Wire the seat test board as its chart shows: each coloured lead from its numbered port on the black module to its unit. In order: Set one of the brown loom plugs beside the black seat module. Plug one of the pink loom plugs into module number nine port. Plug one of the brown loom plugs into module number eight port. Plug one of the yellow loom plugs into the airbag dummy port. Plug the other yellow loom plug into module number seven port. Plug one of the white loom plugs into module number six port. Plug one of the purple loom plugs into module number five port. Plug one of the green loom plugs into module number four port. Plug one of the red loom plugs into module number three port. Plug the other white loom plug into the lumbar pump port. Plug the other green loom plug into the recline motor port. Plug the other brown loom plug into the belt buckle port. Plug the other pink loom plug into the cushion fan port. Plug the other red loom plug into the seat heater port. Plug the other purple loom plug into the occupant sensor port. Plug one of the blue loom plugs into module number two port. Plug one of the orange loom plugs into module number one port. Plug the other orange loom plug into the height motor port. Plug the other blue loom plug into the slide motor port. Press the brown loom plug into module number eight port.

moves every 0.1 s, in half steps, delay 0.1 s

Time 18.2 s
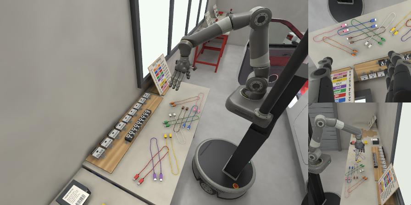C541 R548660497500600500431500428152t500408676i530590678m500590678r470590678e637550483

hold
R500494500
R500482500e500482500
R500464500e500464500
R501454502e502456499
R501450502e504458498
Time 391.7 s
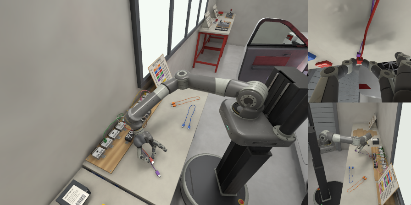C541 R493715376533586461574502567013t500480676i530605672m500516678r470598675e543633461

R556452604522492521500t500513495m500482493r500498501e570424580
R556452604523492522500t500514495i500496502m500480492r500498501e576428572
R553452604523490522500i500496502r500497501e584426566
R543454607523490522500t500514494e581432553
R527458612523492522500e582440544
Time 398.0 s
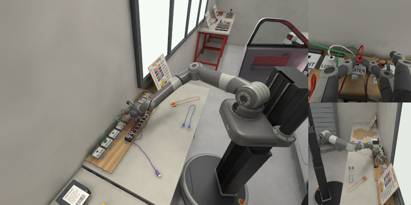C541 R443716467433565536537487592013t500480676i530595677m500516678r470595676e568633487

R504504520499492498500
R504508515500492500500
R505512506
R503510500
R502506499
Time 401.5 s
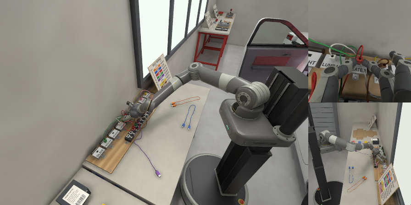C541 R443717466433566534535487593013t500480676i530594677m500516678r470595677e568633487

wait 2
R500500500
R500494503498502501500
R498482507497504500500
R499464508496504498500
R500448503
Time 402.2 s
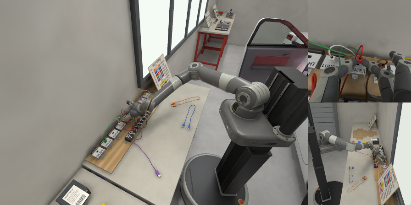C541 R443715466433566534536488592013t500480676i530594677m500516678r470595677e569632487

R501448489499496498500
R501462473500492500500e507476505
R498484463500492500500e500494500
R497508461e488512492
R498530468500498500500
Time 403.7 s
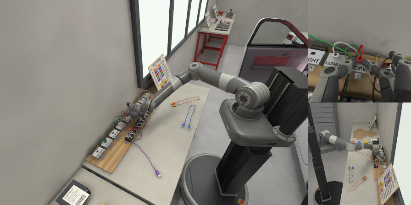C541 R443718464432567531533489594012t500480676i530592677m500515678r470595677e569633487

Rt500513495m500481492
Rt500515494m500479490
Rm500479491
hold
hold
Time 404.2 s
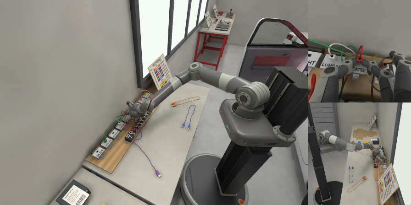C541 R443718466433567533535489593012t500480676i530593677m500515678r470595677e568633487

hold
R502502499498498501500
R503502497498496501500
R503502500498498501500
R501502504
R498502510
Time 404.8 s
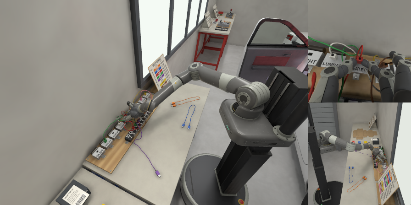C541 R443719465432567531533490594012t500480676i530593677m500515678r470595677e569633487

R497500515500502500500
R497498518
R497500518
R499500514500496500500t500510496m500485494r500499500
R501502507500494500500t500512495m500483493
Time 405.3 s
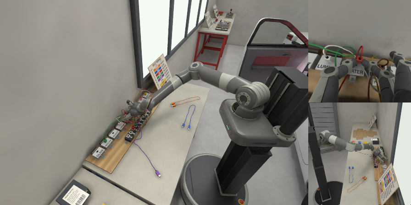C541 R442719469432567531534490594011t500480676i530594676m500515678r470595677e570632487

R502500493500498500500t500513495m500481492
R502498480498504501500t500515494m500479491r500501500
R501498479t500513495m500482492e493510495
R501498486500502500500t500508497m500488496r500499500e497512497
Rt500507498m500490497r500499500e499504498
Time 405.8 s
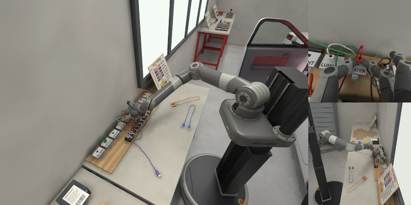C541 R443718466432567531534491594012t500480676i530594676m500515678r470595677e570632487

R502500499
hold
Rr500501500
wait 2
R499500498501500502500
R500500497503498503500
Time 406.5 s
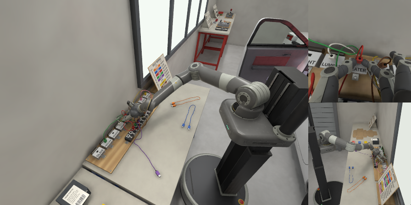C541 R443718466432567531534490594013t500480676i530594676m500515678r470594677e570633487

R502504499501496502500
R501508502500496500500
R501508502500496500500
R500508500500496500500
R500508500t500509497m500487495
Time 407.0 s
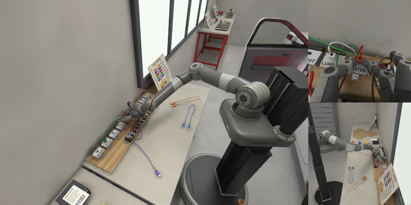C541 R443719466431565530531490594013t500480676i530594676m500515678r470594677e570634488

R500506500t500510496m500485494
R500504500498500501500t500512496m500483493
Rt500513495m500482492
Rt500514494m500480491
Rt500515494m500479490
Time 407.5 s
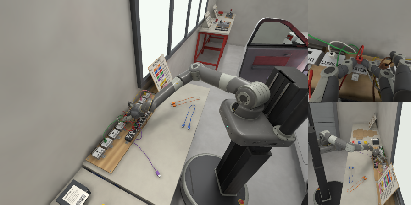C541 R443720466430565529530490595012t500480676i530594676m500515678r470594677e571634488

R500504500t500517493i500501500m500475488r500501499
R499510498502500499500t500523489m500466482
R497516500504500499500t500524489m500465481
R497522500506500498500
R498524501507502497500i500499500
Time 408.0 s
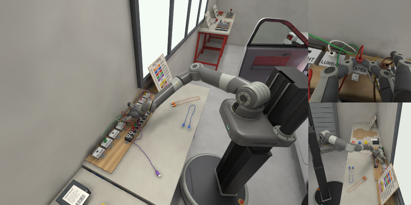C541 R443721466430565530530489595010t500481676i530596676m500514678r470595676e570634487

R497528503507502497500
R497530503
hold
R498522504
hold
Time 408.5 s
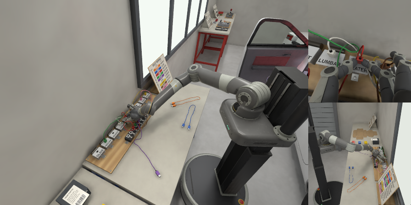C541 R443723466430563534530483594010t500481675i530595676m500515677r470595676e568635486

hold
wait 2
R498510501
R499500498e500500500
R499498498t500517493i500507497m500474488r500507497
Rt500506498i500520489m500491496r500517491
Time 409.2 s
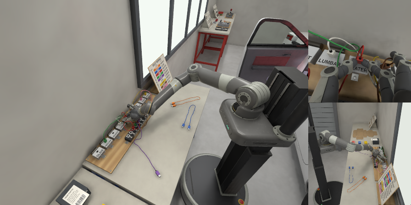C541 R443722466431564533530483594010t500481675i530595676m500515678r470595676e568635486

Rt500498500i500523486m500503500r500522487
Rt500497500i500521486m500505500
R498500501t500497500i500514489m500504500r500517486
R500500500m500503500r500514488
R507494497m500501500r500508493
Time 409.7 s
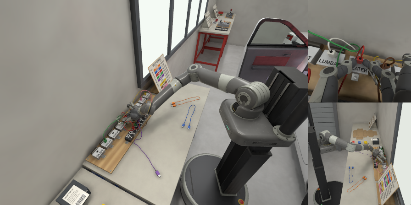C541 R443722465431564534530483594017t500479676i530622659m500519678r470619662e568635486

R517486492t500496500i500503497m500503500r500501499
R530482486500508500500t500497500m500502500
R541484477500516500500r500498502
R548480474502524499500e497512497
R551470471502528499500
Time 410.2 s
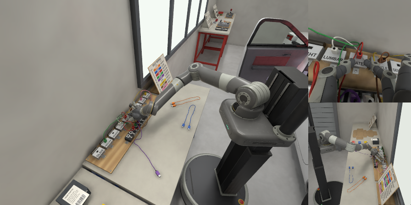C541 R448719463433564536534483593023t500476676i530622659m500522678r470625656e570634487

R553446473500518500500
R548424474497506503500e524464520
R550424473483494514500e567478541
R549436465466486525500e601496552
R547452457456482528500e617514549
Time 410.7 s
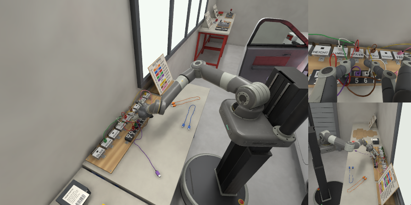C541 R463703455434564541546490589024t500475676i530622659m500522678r470625657e577630492

R544466444450480525500e615528538
R541476436447478517500e607528527
R540484434446478510500e595526518
R536490433446478503500e575512514
R533496430445478496500
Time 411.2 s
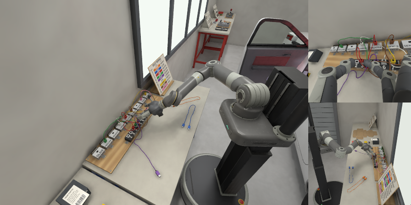C541 R475694439419559499528539588024t500475676i530622659m500522678r470625657e605636501

R530502429444476488500
R528504433449478485500
R518502452465484485500
R510502468480488488500
R506504479485492491500e468442492
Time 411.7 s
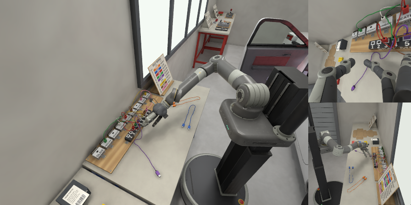C541 R483694420429557459520572566024t500475676i530622659m500522678r470625657e609624503

R506504479487492490500e467442491
R506504479487492490500e456426484
R507508477487494490500e438396471
R507506477487494490500e417372449
R507504477488492489500e404364426
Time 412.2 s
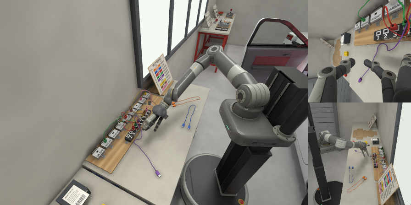C541 R485696414437557447523579557024t500475676i530622659m500522678r470625657e598605499

R504504476489492486500e409386419
R506504472489492483500e426426431
R509504472489492483500e444456447
R510506471488490482500e453474458
R511510460486488473500e440478445
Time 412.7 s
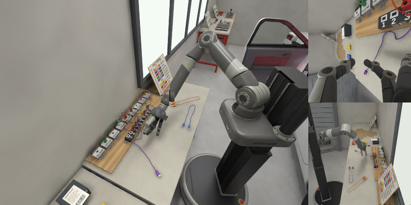C541 R487697407449558436530582549024t500475676i530622659m500522678r470625657e577581481

R516514446484484464500e421474422
R518514436487482459500
R518514434491482454500
R519516431495482450500
R519516428503482449500
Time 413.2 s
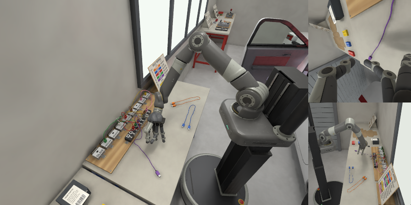C541 R492701392479561423551574544024t500475676i530622659m500522678r470625657e557575461

R518516424508482450500
R518518424517482451500
R519522425523484453500
R519530425532486456500
R517540429538486461500
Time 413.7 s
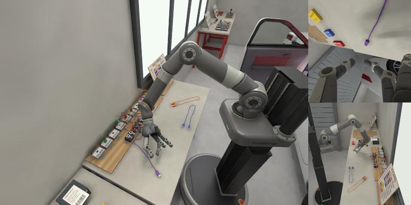C541 R498705374518567428570542557024t500475676i530622659m500522678r470625657e539578429

R511550450536488471500
R504558473530490480500
R501550492517494489500
R500536497507498497500e490532490
R503520500e495514504
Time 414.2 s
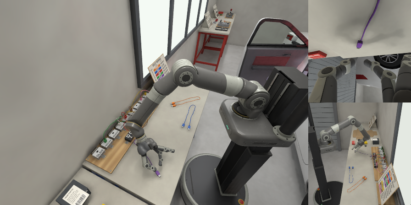C541 R501718362547575454570500571024t500475676i530622659m500522678r470625657e531590403

Re498502501
R500500500498500501500
hold
R500500500
hold
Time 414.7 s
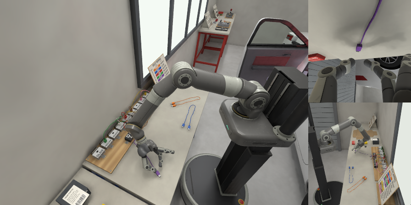C541 R502721362547576455570500571024t500475676i530622659m500522678r470625657e530592404

hold
R500512500
R498526501
R500534503
R500536503
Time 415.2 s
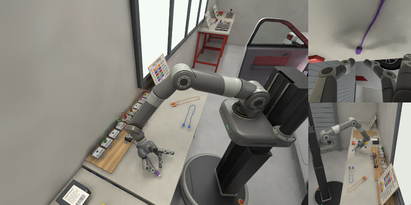C541 R501725362547576455570500571024t500475676i530622659m500522678r470625657e530594404

R501536502
R500532500
R500522500
R500514500
hold
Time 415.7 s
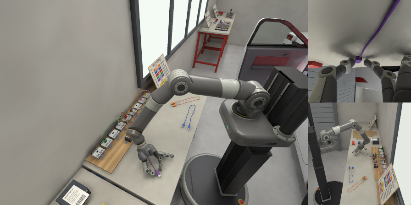C541 R501733362547576454570500571024t500475676i530622659m500522678r470625657e528601404

Ri500502498
Ri500502498
Ri500503497
Rt500504500i500503497m500495500
hold
Rt500504500i500502498m500495500
Rt500504500m500495500
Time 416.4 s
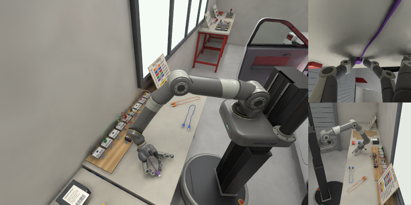C541 R501733362547576455570500571019t500477676i530622659m500519678r470625657e528602404

Rt500499500m500499500
Rt500504498i500501499m500493497r500498501
Rt500509497i500498502m500486494r500495505
Rt500514495i500494505m500480491r500493506
Ri500491507m500482492r500492506
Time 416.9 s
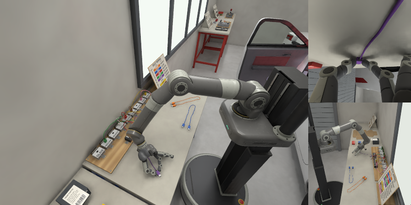C541 R502733362547576455570500571014t500478675i530622660m500516677r470622659e528602404

Ri500490508r500492506
Ri500492506r500492506
Ri500492506r500492505
Ri500490508m500483493r500492505
R500490497r500492505
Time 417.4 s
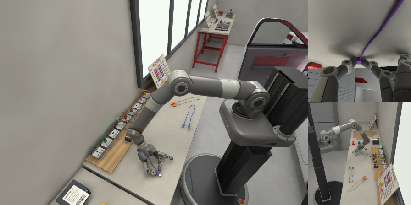C541 R502733362547576456570498571013t500479675i530617664m500515677r470609669e528602403

R499468496i500492506r500492505
R504442515501500507500r500492505
R511418545507498515500t500509497i500497502m500489496
R519416575512496521500t500505498m500494498
R526434595515494521500t500506498i500499500m500493498r500499500
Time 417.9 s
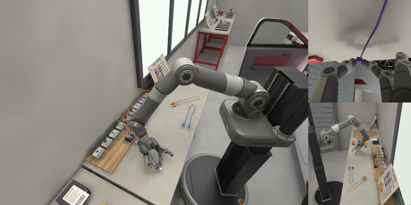C541 R503721366543580457570501572013t500479675i530608670m500515677r470599675e532587404

R529448605515494521500t500508498m500490497
R527454609516496523500t500509497i500499500m500488496e558412527
R528454611518496522500t500510496i500495502m500485494r500498500e563420526
R530454610519494521500t500511495i500494503m500483493r500497501e563428521
R528456608519494521500t500513495i500493503m500482492
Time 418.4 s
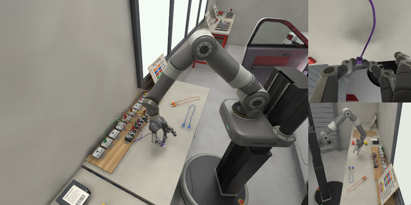C541 R510706395524593471566506575013t500480676i530605672m500516677r470597675e548560412

R525456611518494522500i500493503
R519460613518494522500i500494503
R509464616519494521500m500482493
R499470617520494522500
R491476616520496522500t500511496m500484494r500499500
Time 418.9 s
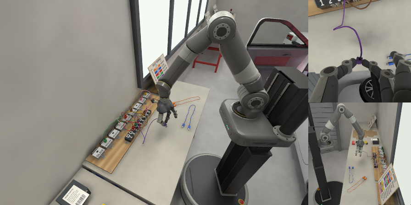C541 R515694430502599490560507580012t500480675i530595676m500515677r470595676e565545417

R485480618519496521500t500512495m500482493
R482480618519496521500
R482480618520496522500
R483480616520496522500
R478482616520496522500
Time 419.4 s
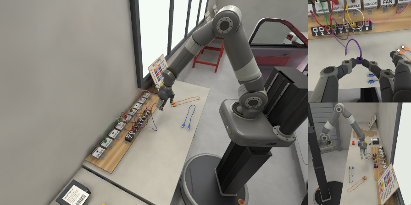C541 R511689460483598506555504583012t500480675i530595676m500515677r470594676e573541425

R468484613522496521500
R447492600522496521500
R421502580520496522500
R400512561520496522500
R389518541520496522500
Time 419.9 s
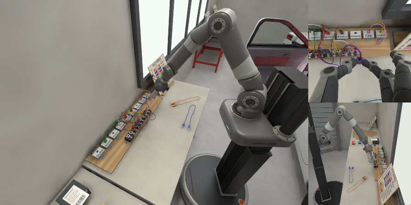C541 R495686491462589525551498586012t500480675i530595676m500515677r470594676e572545438

R386522531523496522500
R383526528523496522500
R392542526522496521500e427576505
R408568523522496521500e425592509
R434586514519496521500e434596517
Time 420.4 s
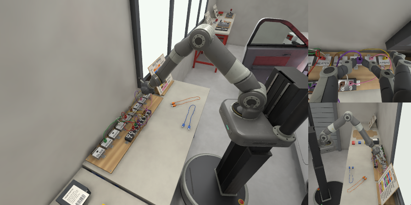C541 R465694501446574539548489587012t500480675i530595676m500515677r470594676e555562441

R464590506513498516500e450588520
R483574501508500509500e467570516
R492552499m500481492e480548511
R495530497t500510496i500499500m500484493e489526506
Rt500509497m500486495e496510501
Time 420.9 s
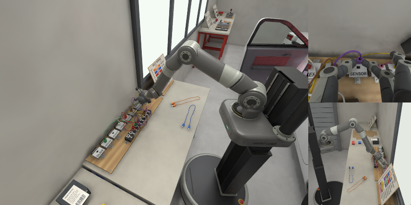C541 R457713504439566545548486586012t500480675i530595676m500515677r470594676e543582446

Rt500505498m500492497r500499501
hold
Rr500500501
Rt500506498r500501500
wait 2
R507504502500494500500
